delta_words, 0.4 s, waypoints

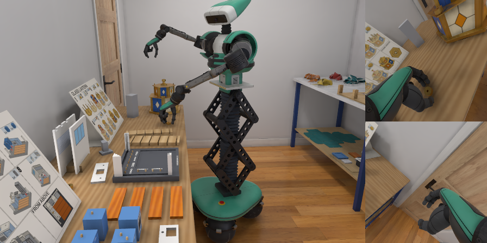R -233 173 2223, -1 100 -1, -99 -1 -14, 38, tips 15 20 124, 24 73 126, 6 73 125, -9 40 66, -21 39 60. L -90 494 1605, 1 100 0, 88 -1 -47, 35, tips 14 -22 125, 24 -72 125, 6 -72 125, -10 -40 66, -22 -39 59. Base. Camera 513, -1 30 96, 100 2 0

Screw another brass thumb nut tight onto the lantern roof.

R right 0 close 1t500499500i501500500r500499499l500500500 L right 1 down 1 tipaway 0 close 11t501493500i500505500m500505500r500500500l500500500 B500500500
